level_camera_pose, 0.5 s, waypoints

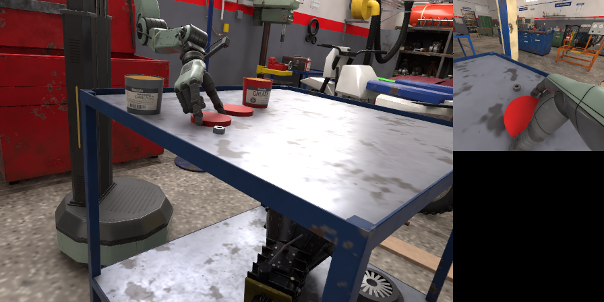R -23 195 836, 49 85 -22, -41 0 -91, 82, tips 20 -13 148, 20 125 149, 8 53 89, -13 49 79. Camera 1092, 3 33 94, 99 -10 0
R494549459549585478459500409082t500500500i500500500m500500500r500500500

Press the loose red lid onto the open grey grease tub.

R494549459549585478458500409069t499509501i499491501
